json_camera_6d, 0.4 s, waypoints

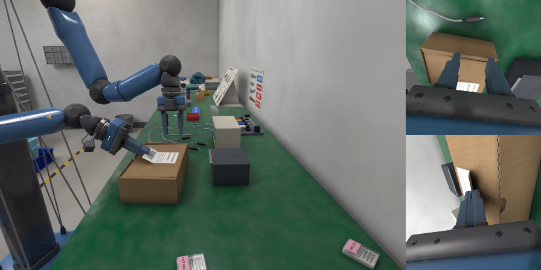R -177 51 700, 87 48 12, -49 81 33, 0. L -105 -14 816, 2 99 17, 100 -1 -7, 44. Base. Camera 381, -1 -94 -34
{"right": {"position": [-0.177, 0.051, 0.700], "rotation": [-0.062, 0.340, -0.939, -0.487, 0.810, 0.325], "gripper": 0.000}, "left": {"position": [-0.105, -0.014, 0.816], "rotation": [0.069, -0.170, 0.983, 0.997, -0.011, -0.072], "gripper": 0.044}, "base": [0.000, 0.000, 0.000]}

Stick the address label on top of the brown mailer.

{"right": {"position": [-0.178, 0.050, 0.700], "rotation": [-0.065, 0.340, -0.938, -0.488, 0.810, 0.327], "gripper": 0.015}, "left": {"position": [-0.106, -0.015, 0.816], "rotation": [0.069, -0.170, 0.983, 0.997, -0.011, -0.072], "gripper": 0.044}, "base": [0.000, 0.000, 0.000]}
